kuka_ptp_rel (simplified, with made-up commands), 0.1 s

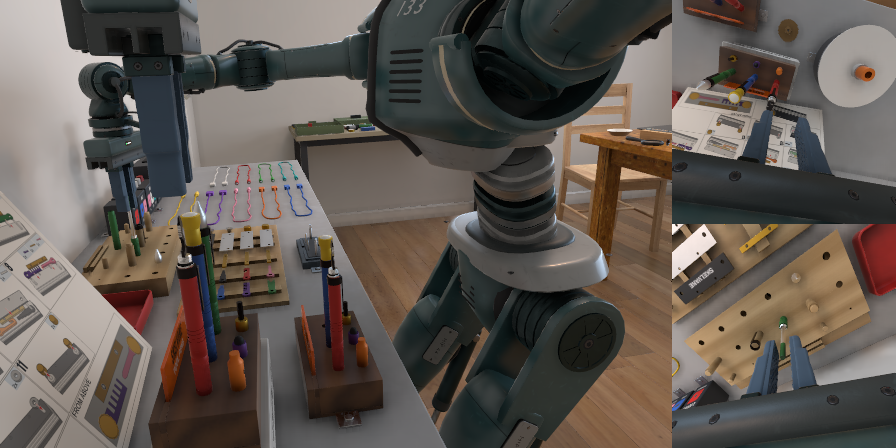R joints 87 34 -90 73 -92 89 -123, 562 -216 135, -1 -1 -100, 30 95 -1, 14. L joints 126 75 -106 112 -74 103 -142, 379 358 291, 2 -2 -100, 0 100 -2, 27. Torso joints 391. Base. Camera 321 699 354, -14 -94 -30, -99 16 -5

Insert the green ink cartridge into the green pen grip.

R: PTP_REL {A1 0.22, A2 0.02, A3 0.07, A4 0.07, A5 0.09, A6 0.27, A7 0.03}
